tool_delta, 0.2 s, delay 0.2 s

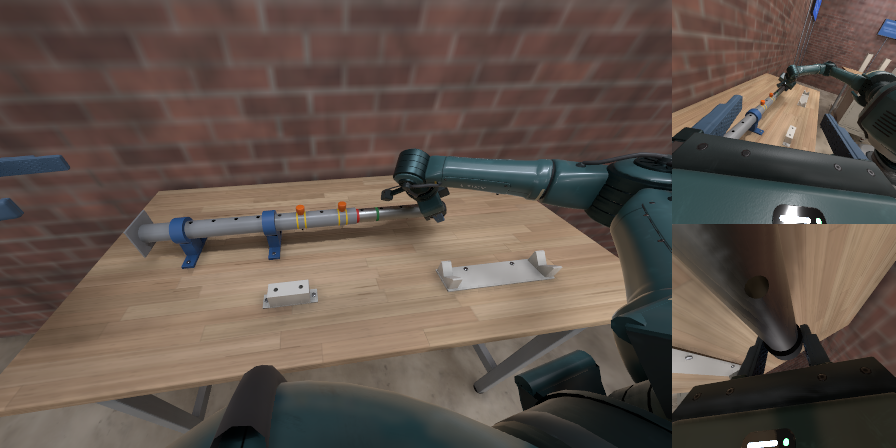R 267 360 480, 57 75 35, -12 -34 93, 45. L -368 138 237, 91 7 41, 41 -1 -91, 110. Base. Camera 432, 0 65 76, 100 0 0

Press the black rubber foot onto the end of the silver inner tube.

R517500487500500500490 L500500500 B500500500
